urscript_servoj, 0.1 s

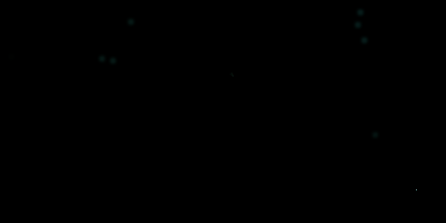R joints 39 49 8 62 -65 72 -23, 494 -680 1319, -49 -72 -50, -43 69 -58, 112. Torso joints 466. Camera 954 -999 1609, -77 50 -40, 52 85 5
servoj([0.6782, 0.8582, 0.1393, 1.0882, -1.1373, 1.2565, -0.4089])
rq_move(39)
set_torso([0.466])

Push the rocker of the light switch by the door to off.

servoj([0.6783, 0.8577, 0.1400, 1.0890, -1.1379, 1.2555, -0.4072])
rq_move(0)
